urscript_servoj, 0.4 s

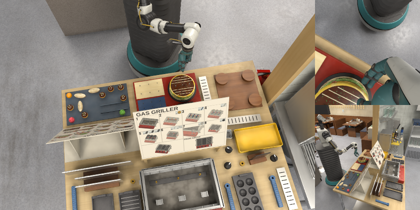R joints 17 28 97 19 -112 -122, 424 -468 106, 32 -63 -71, -41 58 -70, 27, tips 15 26 124, 23 68 125, 7 68 125, -10 40 64, -22 39 58. Torso joints 413. Base. Camera 701 -1223 1538, -19 32 -93, 88 47 -2
servoj([0.3043, 0.4880, 1.6861, 0.3386, -1.9608, -2.1228])
rq_move(184)
set_thumb([0.015, 0.026, 0.124])
set_index([0.023, 0.068, 0.125])
set_middle([0.007, 0.068, 0.125])
set_ring([-0.010, 0.040, 0.064])
set_little([-0.022, 0.039, 0.058])
set_torso([0.413])
set_base([0.000, 0.000, 0.0000])

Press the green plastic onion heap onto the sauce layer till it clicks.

servoj([0.3022, 0.4868, 1.7153, 0.3262, -1.9792, -2.1166])
set_index([0.023, 0.068, 0.126])
set_ring([-0.010, 0.040, 0.065])
set_little([-0.022, 0.039, 0.059])
set_base([0.000, 0.000, -0.0001])
